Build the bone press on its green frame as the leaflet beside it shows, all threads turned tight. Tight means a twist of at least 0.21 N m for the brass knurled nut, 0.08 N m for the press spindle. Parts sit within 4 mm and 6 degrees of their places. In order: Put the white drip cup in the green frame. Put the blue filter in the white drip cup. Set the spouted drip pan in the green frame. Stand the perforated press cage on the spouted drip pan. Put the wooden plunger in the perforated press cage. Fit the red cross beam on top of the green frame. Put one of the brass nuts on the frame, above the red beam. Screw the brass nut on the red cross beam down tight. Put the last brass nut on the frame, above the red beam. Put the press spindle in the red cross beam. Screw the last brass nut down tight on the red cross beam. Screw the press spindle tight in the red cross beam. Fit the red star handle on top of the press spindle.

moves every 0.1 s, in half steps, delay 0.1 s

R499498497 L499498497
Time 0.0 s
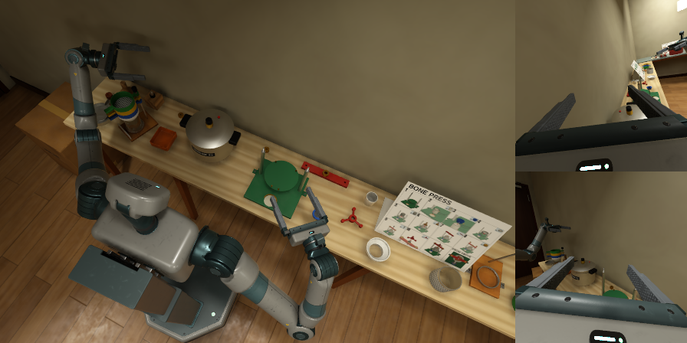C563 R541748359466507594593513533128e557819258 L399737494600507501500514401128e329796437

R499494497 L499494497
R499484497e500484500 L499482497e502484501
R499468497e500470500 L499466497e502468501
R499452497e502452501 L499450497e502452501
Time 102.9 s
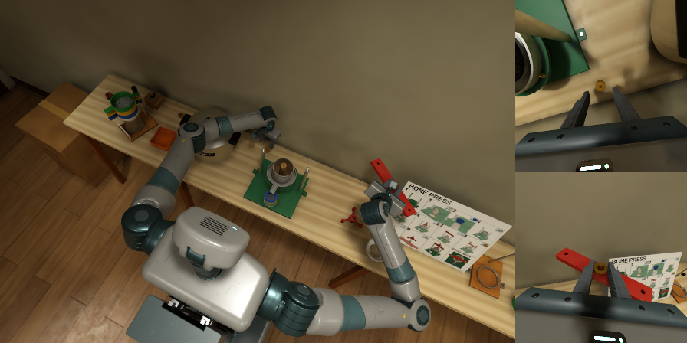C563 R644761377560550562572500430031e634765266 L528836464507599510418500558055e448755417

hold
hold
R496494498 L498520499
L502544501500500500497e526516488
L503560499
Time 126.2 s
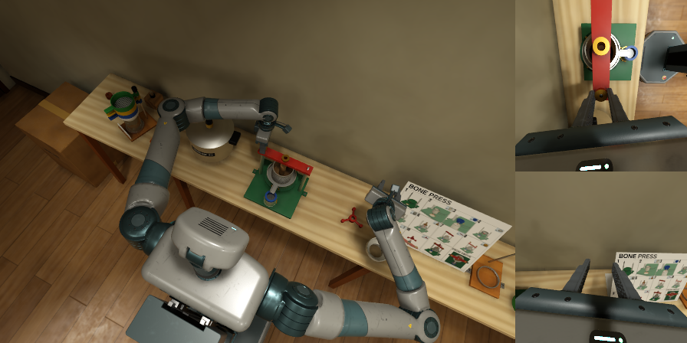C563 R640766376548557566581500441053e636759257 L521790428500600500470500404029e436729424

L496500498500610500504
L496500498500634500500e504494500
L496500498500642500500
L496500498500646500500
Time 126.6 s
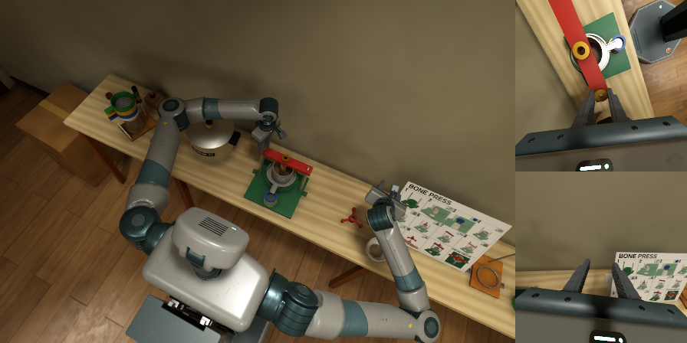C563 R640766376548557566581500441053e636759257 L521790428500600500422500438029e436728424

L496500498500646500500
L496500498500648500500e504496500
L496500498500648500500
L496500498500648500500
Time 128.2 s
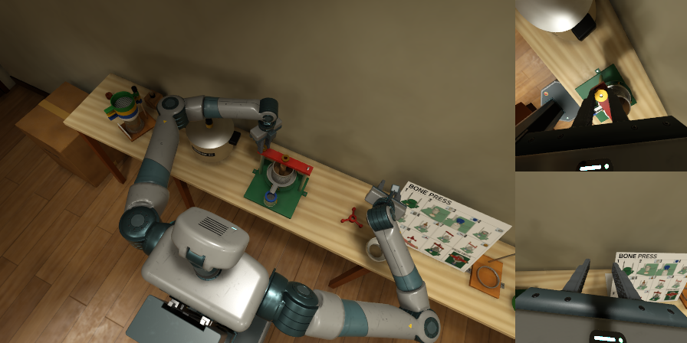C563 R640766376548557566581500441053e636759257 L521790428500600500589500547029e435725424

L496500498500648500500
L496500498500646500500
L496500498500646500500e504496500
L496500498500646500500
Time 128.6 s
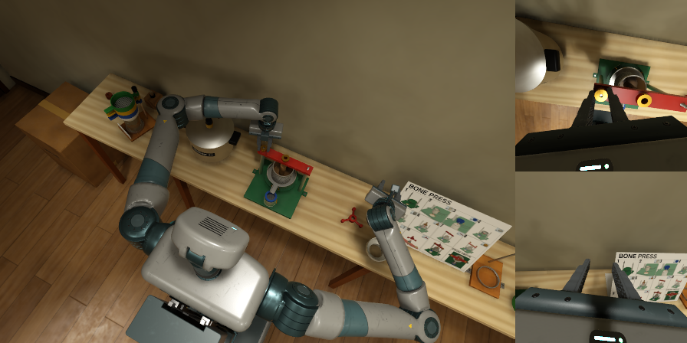C563 R640766376548557566581500441053e636759257 L521790428500600500594500466029e435725424

L496500498500648500500
L496500498500648500500
L496500498500622500500
L496500498500578500500
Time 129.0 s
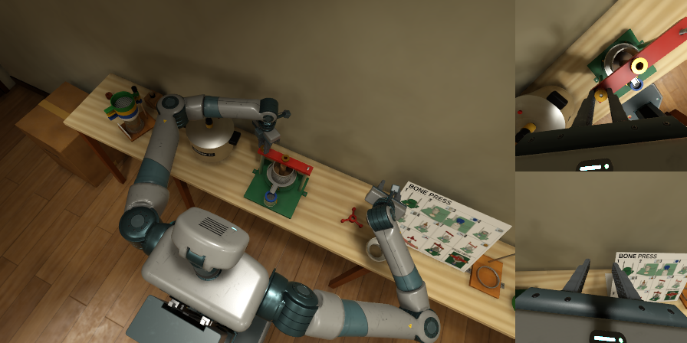C563 R640766376548557566581500441053e636759257 L521790428500600500538500407029e435725424

hold
hold
hold
hold
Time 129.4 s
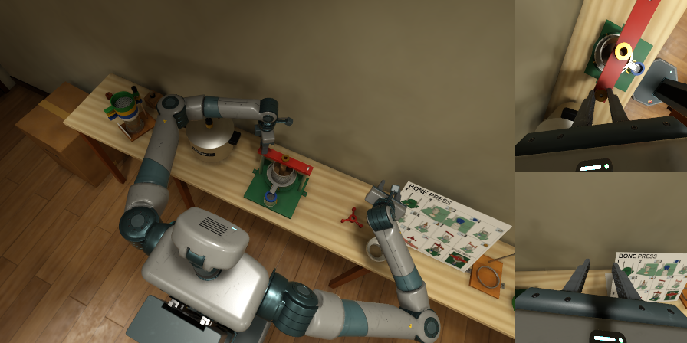C563 R640766376548557566581500441053e636759257 L521790428500600500514500401029e435725424

L496500498500500500510
hold
hold
hold
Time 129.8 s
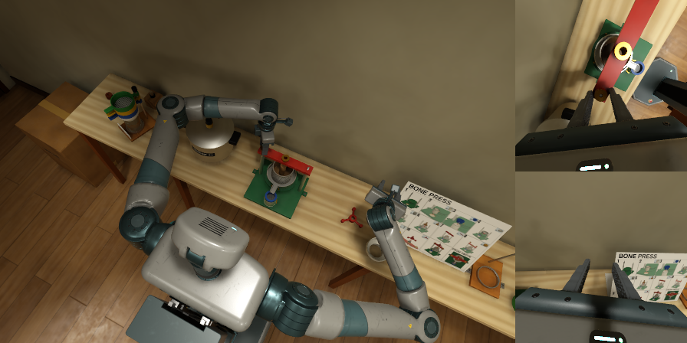C563 R640766376548557566581500441053e636759257 L520791428500600500514500401039e435725424

L498496499500492500500
L498496499500452500500e504494500
L498496499500408500500
L497498501500374500500
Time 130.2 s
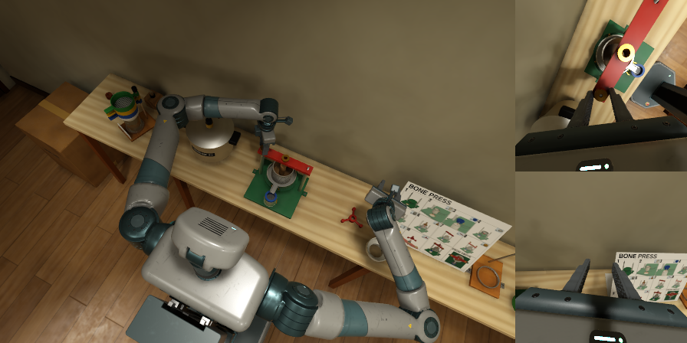C563 R640766376548557566581500441053e636759257 L520790428500600500535500406039e435724424

L498498499500360500500
L496500498500356500500
L496498498500354500500e504500500
L496498498500354500500
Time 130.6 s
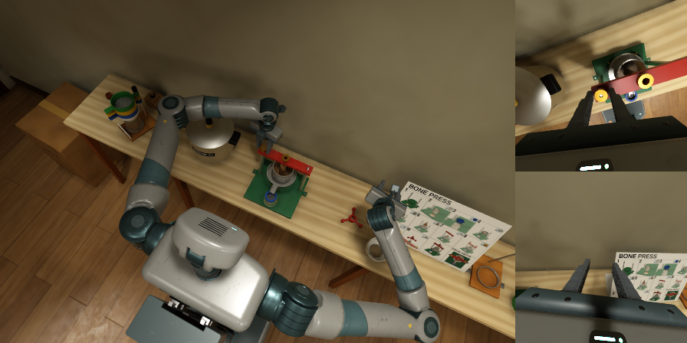C563 R640766376548557566581500441053e636760257 L520790428500600499592500460039e435726424

L498498499502354501500
L498498499502354501500
L498500499500352500500
L496498498500352500500e503506499
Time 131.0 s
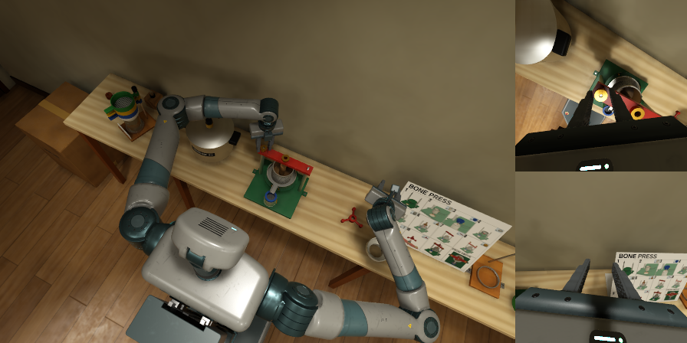C563 R640766376548557566581500441053e636760257 L521790428500600500591500541039e436726424

L496498500500352500500
L496498500500354500500e504498500
L496500498500354500500
L496498498500354500500
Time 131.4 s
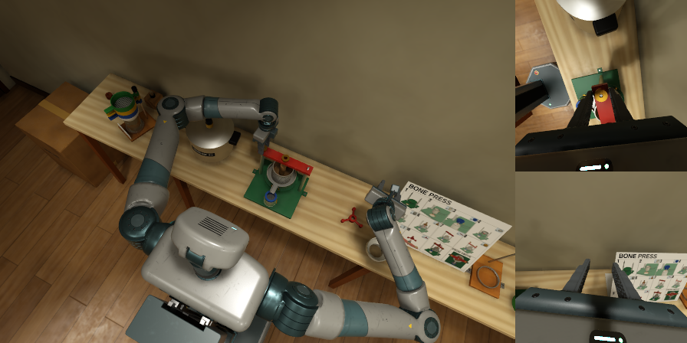C563 R640766376548557566581500441053e636759257 L520790428500600500531500595039e435726424

L498498499500354500500
L498498499500354500500
L498498499500352500500e503506499
L496498498500352500500
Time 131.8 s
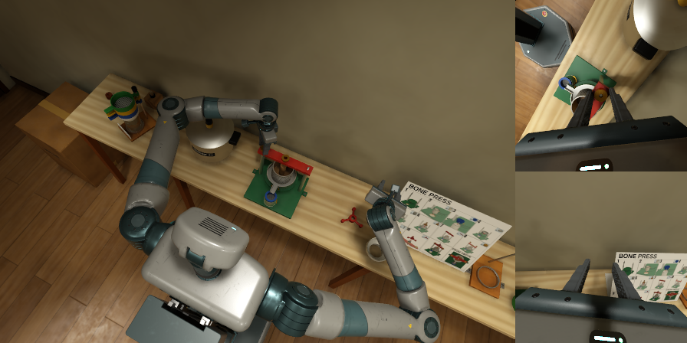C563 R640766376548557566581500441053e636759257 L521790428500600500450500587039e435727424

L496498498500352500500
L496500498500354500500e504502500
L498498499500354500500
L498498499500354500500
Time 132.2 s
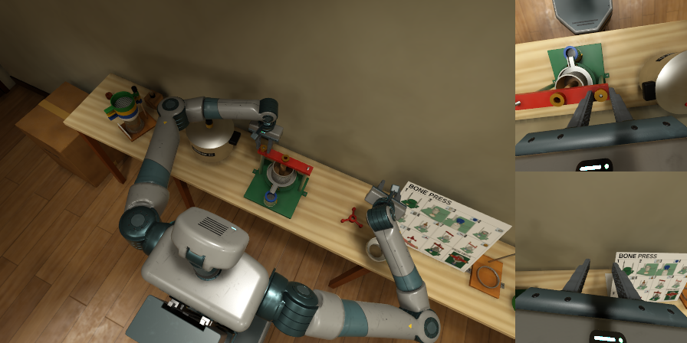C563 R640766376548557566581500441053e636759257 L520790428500600500402500521039e435728424

L496498498500354500500
L496498498500354500500
L496498498500354500500e503506499
L496498498500352500500
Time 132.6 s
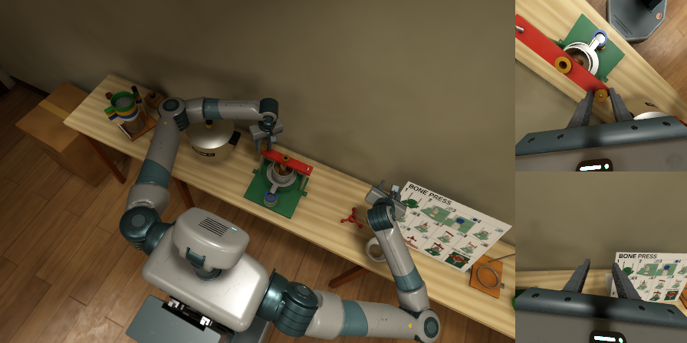C563 R640766376548557566581500441053e636759257 L520790428500600500418500442039e436729424

L498498499500360500500
L498500499500400500500
L498500499501444498500
hold
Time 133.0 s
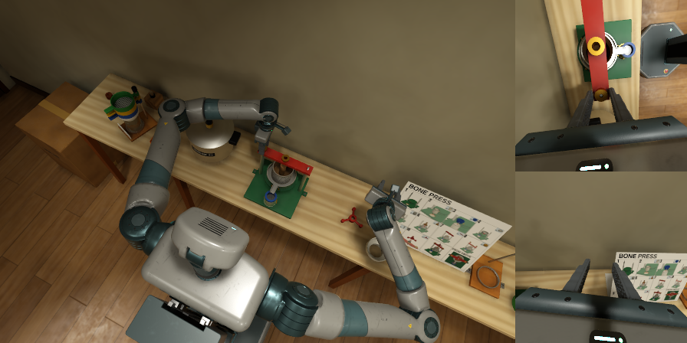C563 R640766376548557566581500441053e636759257 L521790428500600500468500405039e436730424

L496498498500494500483
hold
L496498498500500500500
hold
L496498498500508500500
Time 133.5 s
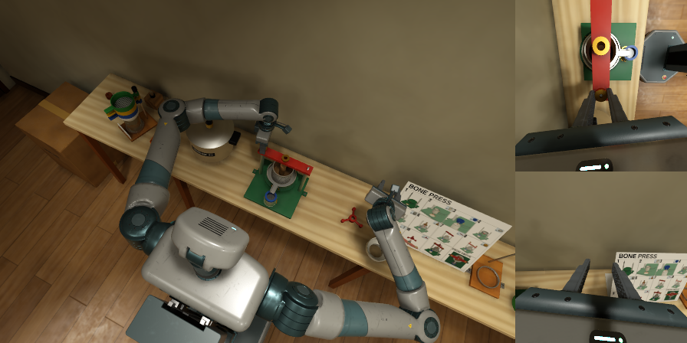C563 R640766376548557566581500441053e636759257 L520790428500600500471500404028e436730424

L496498498500546500500e504494500
L496498498500592500500
L496498498500624500500
L496498498500640500500
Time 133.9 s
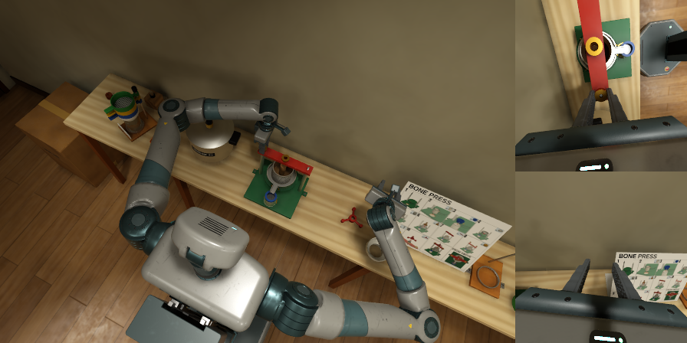C563 R640766376548557566581500441053e636759257 L520790428500600500443500418028e436729424

L496498498500644500500e500494500
L496498498500646500500
L496498498500646500500
L496498498500648500500e500494500
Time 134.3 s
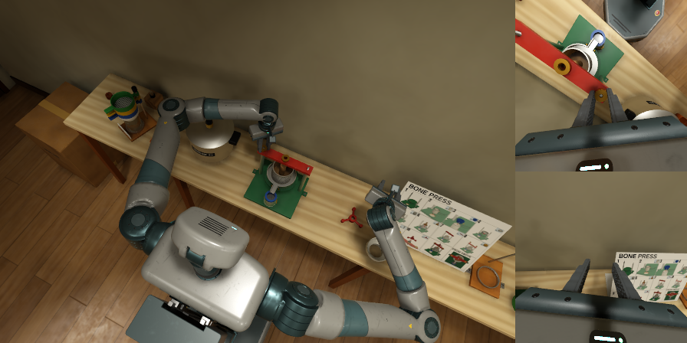C563 R640766376548557566581500441053e636759257 L521790428500600500401500484028e435728424

L496498498500648500500
L496498498500648500500
L496498498500646500500
L496498498500646500500e504496500
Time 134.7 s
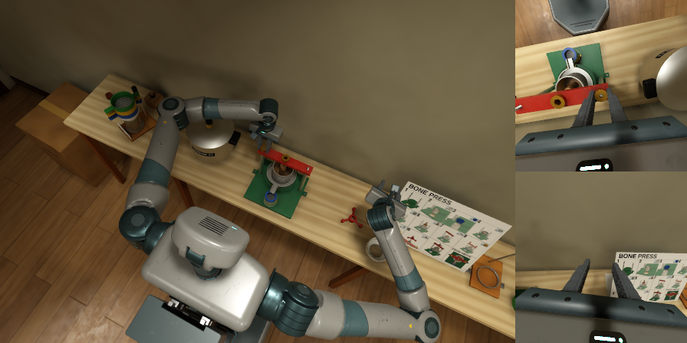C563 R640766376548557566581500441053e636759257 L521791428500600500422500563028e435728424

L496498498500646500500
L496498498500648500500
L496498498500648500500e504496500
L496498498500648500500
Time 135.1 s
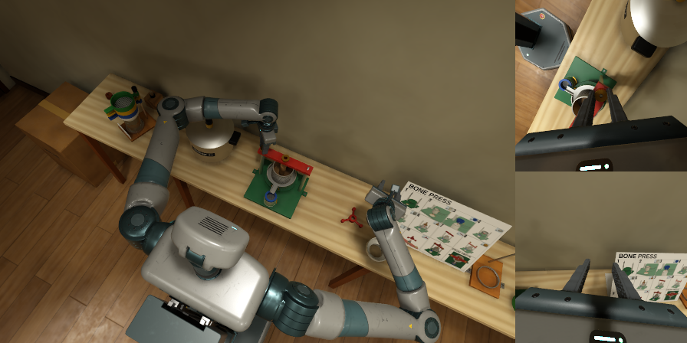C563 R640766376548557566581500441053e636759257 L521791428500600500494500600028e435727424

L496498498500646500500
L496498498500646500500
L496498498500646500500e504496500
L496498498500646500500
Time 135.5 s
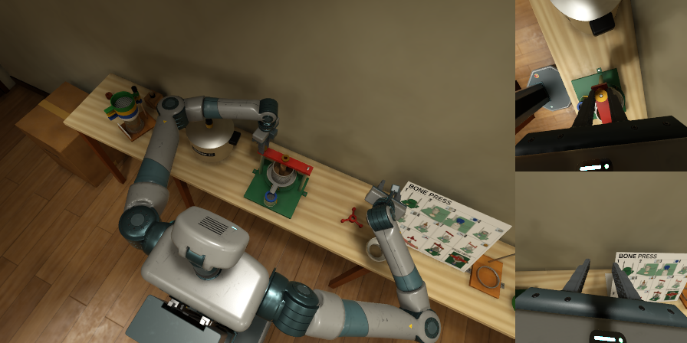C563 R640766376548557566581500441053e636759257 L521791428500600500570500571028e435726424

L496498498500648500500
L496498498500648500500
L496498498500648500500e504496500
L496498498500646500500
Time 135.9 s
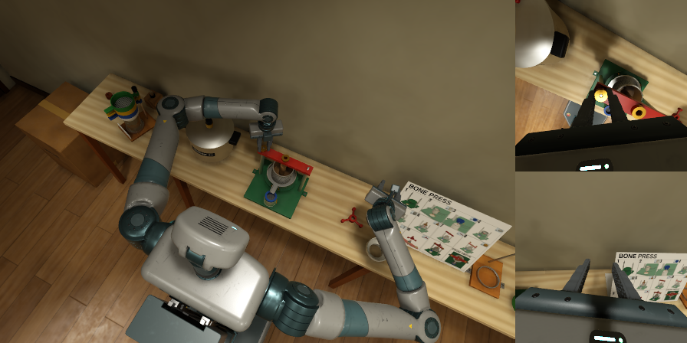C563 R640766376548557566581500441053e636759257 L521791428500600500600500496028e435726424

L496498498500646500500
L496498498500646500500
L496498498500648500500e504494500
L496498498500640500500
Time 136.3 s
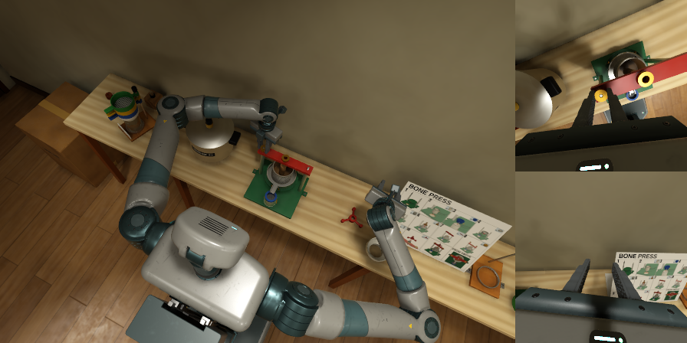C563 R640766376548557566581500441053e636759257 L520791428500600500564500423028e435725424

L496498498500600500500
L496498498500556500500
hold
hold
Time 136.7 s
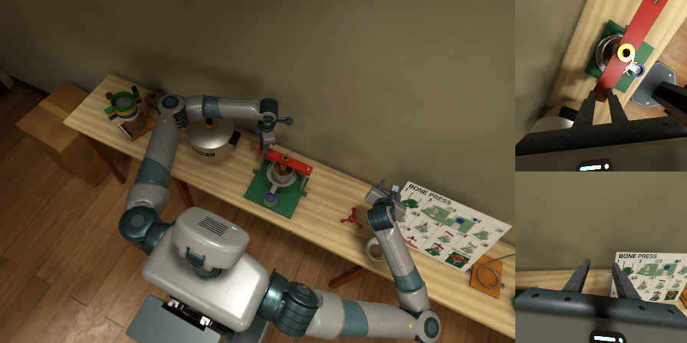C563 R640766376548557566581500441053e636759257 L520791428500600500516500401028e435725424

hold
hold
L496498498500500500511
hold
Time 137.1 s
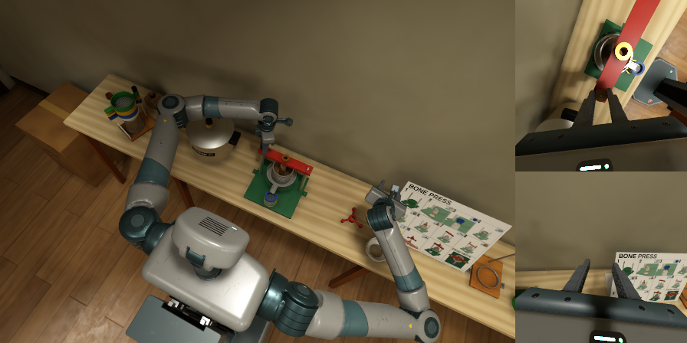C563 R640766376548557566581500441053e636759257 L520791428500600500515500401038e435725424

hold
hold
L497498501500476500500
L498498499500432500500
L498498499500392500500
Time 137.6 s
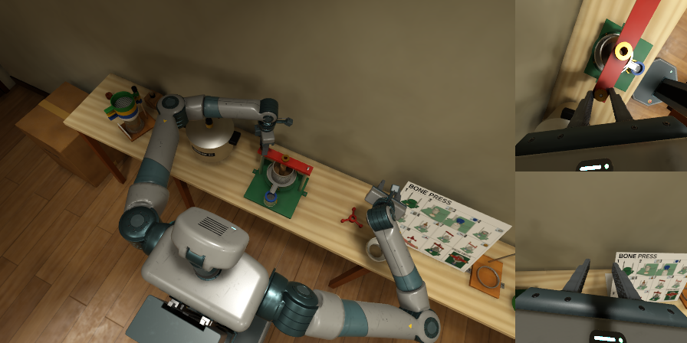C563 R640766376548557566581500441053e636759257 L520791428500600500521500402039e435725424

L498498499500370500500e504498500
L498498499500362500500
L496498498502360501500
L496498498502358501500
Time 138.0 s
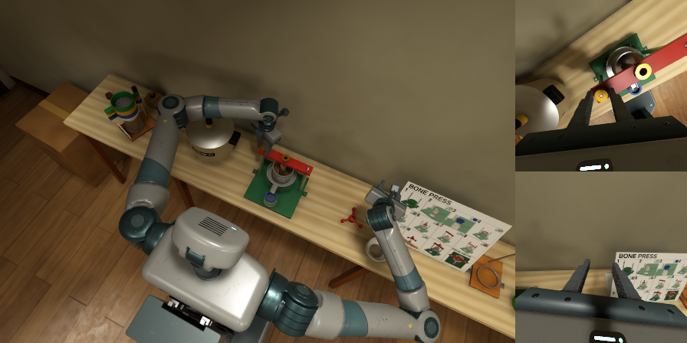C563 R640766376548557566581500441053e636759257 L521791428500600499580500440039e435725424

L496498498502358501500
L498498499501358498500
L498498499501358498500e504500500
L496498500500358500500
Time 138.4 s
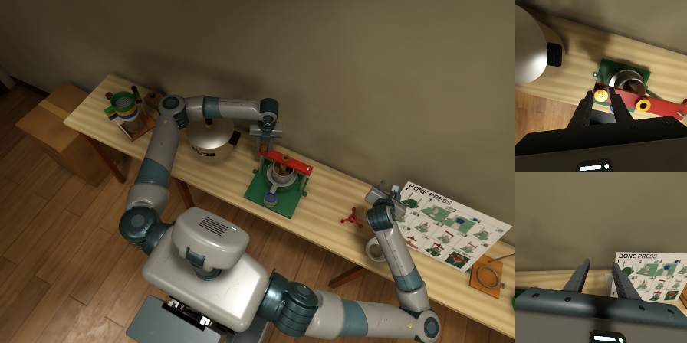C563 R640766376548557566581500441053e636759257 L521791428500600500599500516039e435726424

L496498500500358500500
L496498498500358500500
L498500499500358500500
L498500499500358500500e503506499
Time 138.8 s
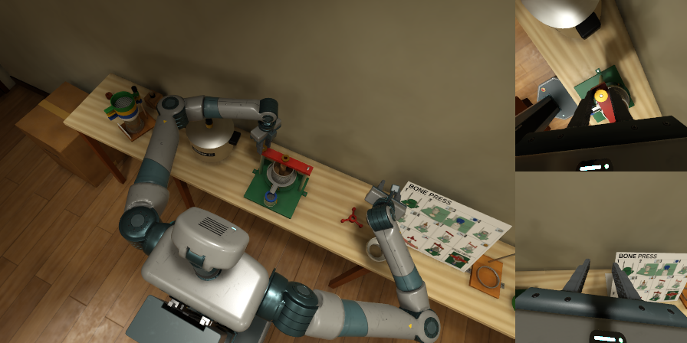C563 R640766376548557566581500441053e636759257 L520791428500600500556500583039e435726424

L496498498500358500500
L496498498500356500500
L496498498500356500500e504500500
L496498498500358500500
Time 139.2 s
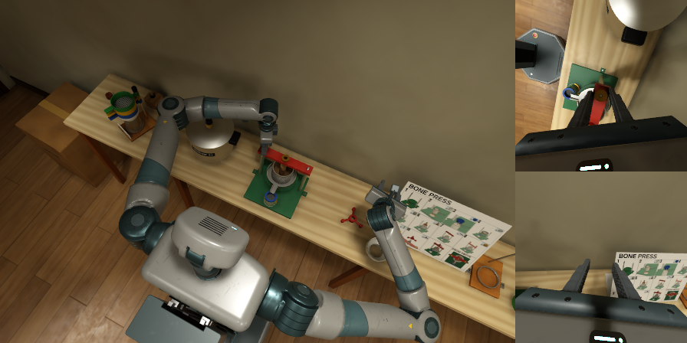C563 R640766376548557566581500441053e636759257 L520791428500600500479500598039e435727424

L498498499500358500500
L498498499500358500500
L498498499500358500500
L496498498500358500500e503508499
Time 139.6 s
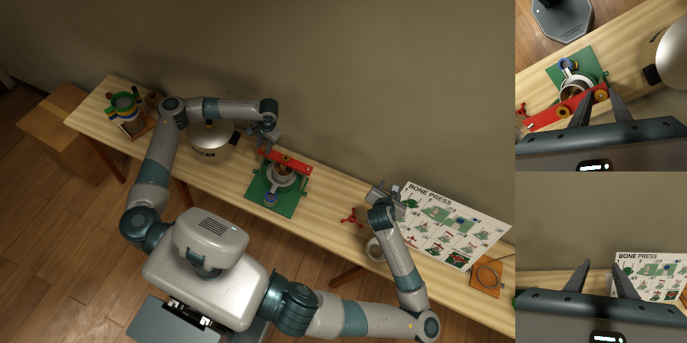C563 R640766376548557566581500441053e636759257 L521791428500600500415500552039e436728424

L496498498500358500500
L496498498501382498500
L496498498501424498500
hold
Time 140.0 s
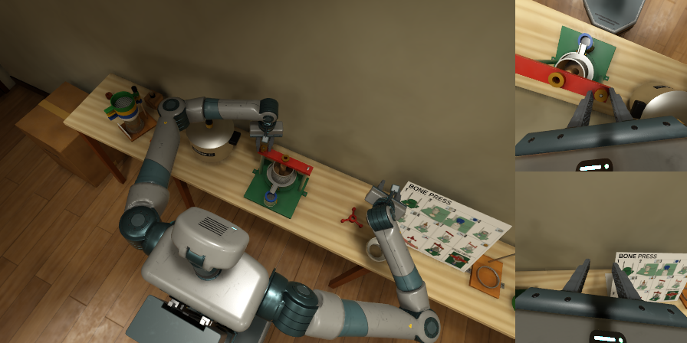C563 R640766376548557566581500441053e636759257 L520791428500600500402500481039e435729424

L497498501500488500500
L498500499500498500483
hold
hold
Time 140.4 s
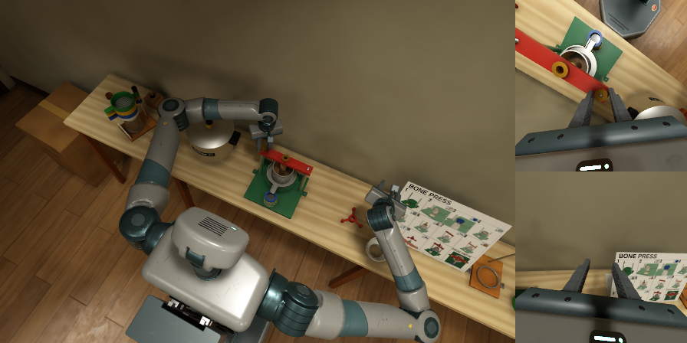C563 R640766376548557566581500441053e636759257 L520791428500600500404500472027e435729424

hold
L496498498500524500500
L496500498500568500500e502490501
L496500498500610500500
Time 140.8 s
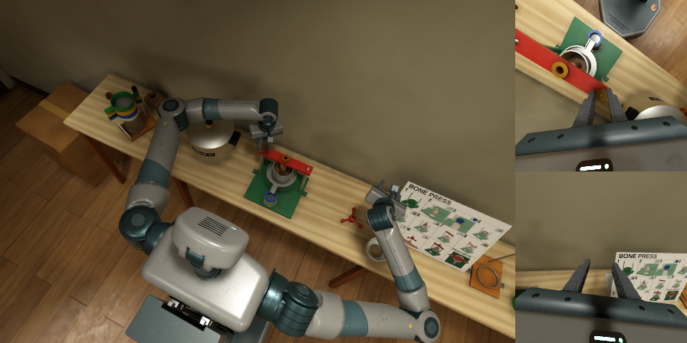C563 R640766376548557566581500441053e636759257 L520791428500600500402500478027e435729424

L496500498500632500500
L496500498500640500500
L496500498500644500500
L496500498500646500500e504494500
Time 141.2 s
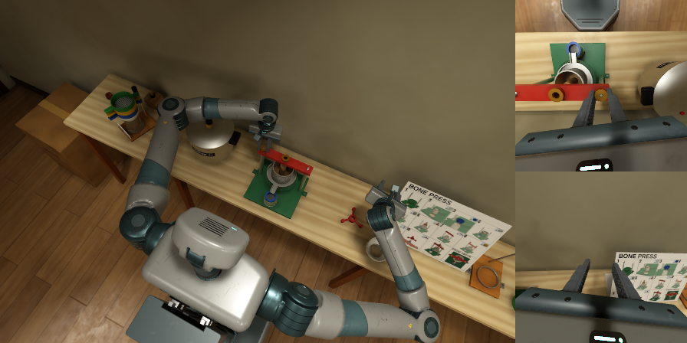C563 R640766376548557566581500441053e636759257 L521791428500600500413500548027e435728424

L496500498500646500500
L496500498500644500500
L496500498500644500500
L496500498500644500500
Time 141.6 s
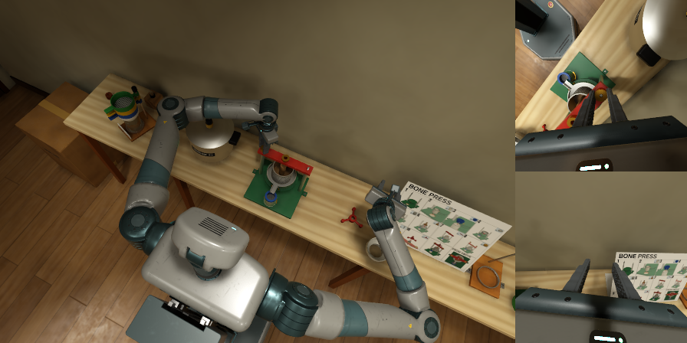C563 R640766376548557566581500441053e636759257 L521791428500600500476500597027e435727424

L496500498500646500500e504494500
L496500498500646500500
L496500500500646500500
L496500500500644500500
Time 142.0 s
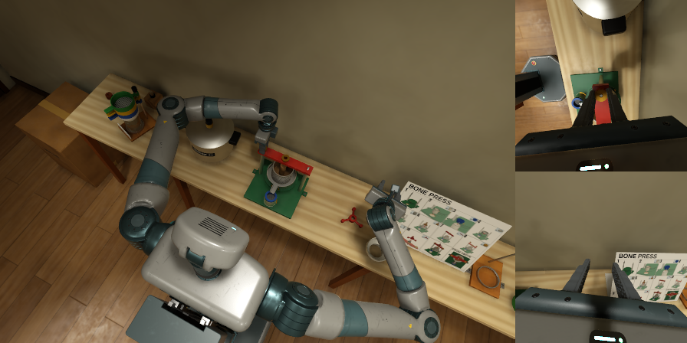C563 R640766376548557566581500441053e636759257 L521791428500600500555500583027e435726424

L496500500500644500500
L496500500500644500500e504494500
L496500500500646500500
L496500500500646500500
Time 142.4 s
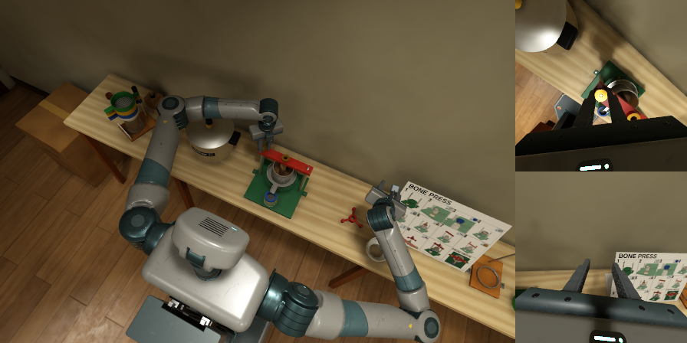C563 R640766375548557566581500441053e636759257 L521791428500600500599500516027e435725424

L496500500500646500500
L497500501500646500500
L497500501500644500500e504494500
L497500501500620500500
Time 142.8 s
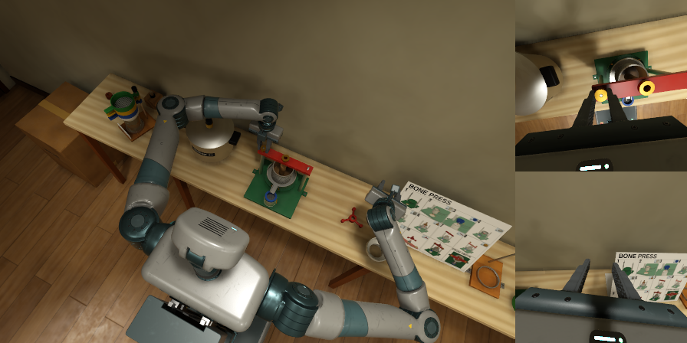C563 R640766376548557566581500441053e636759257 L520791428500600500579500438027e435725424

L498500499500576500500
L496500498500538500500
L496498498500516500504
hold
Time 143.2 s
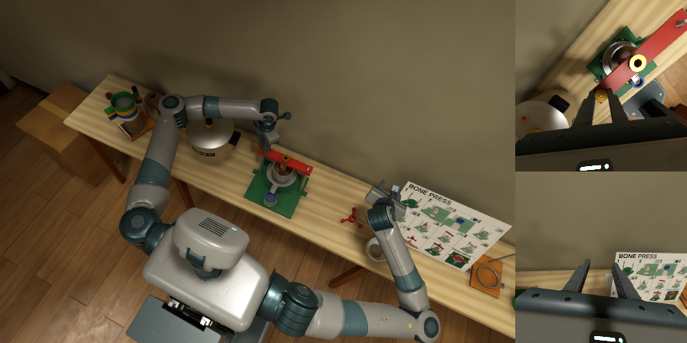C563 R640766376548557566581500441053e636760258 L521791428500600500547500412029e435724424

hold
hold
hold
L496498498500524500500
L496498498500544500500
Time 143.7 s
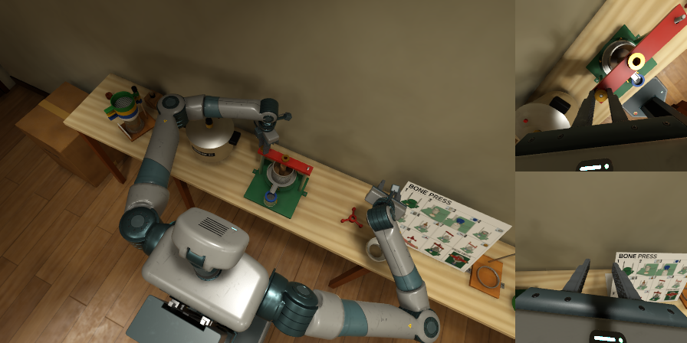C563 R640766376548557566581500441053e636760258 L521791428500600500545500411029e435724424

L496498498500542500500
hold
hold
hold
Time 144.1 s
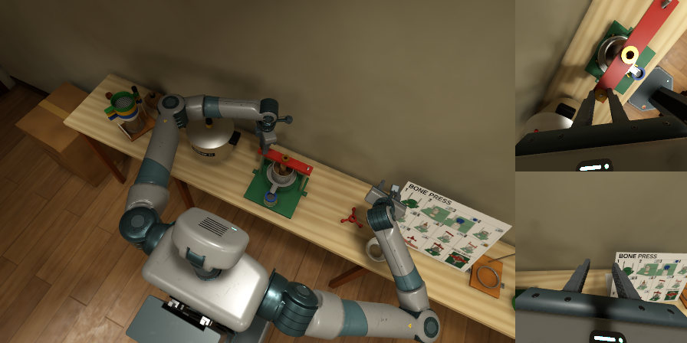C563 R640766376548557566581500441053e636760257 L520791428499600500527500404029e435725424

hold
L498498499501502498521
hold
hold
